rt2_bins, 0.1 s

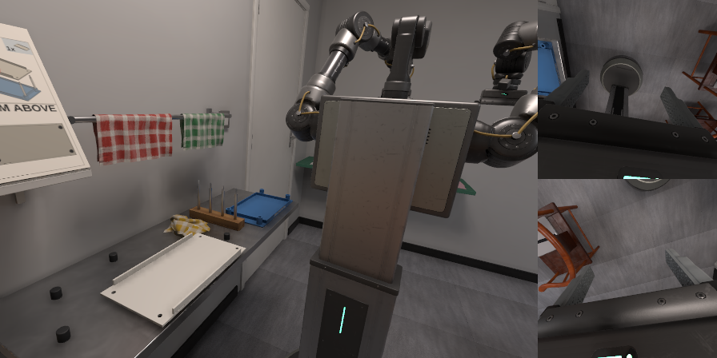R 416 -290 461, 0 0 -100, 0 100 0, 110. L 524 43 461, 0 0 -100, 0 -100 0, 110. Base. Camera -764 -78 487, 84 46 -28, 50 -87 7

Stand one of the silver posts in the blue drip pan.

0 128 128 128 128 128 128 0 128 128 128 128 128 128 0 128 128 132
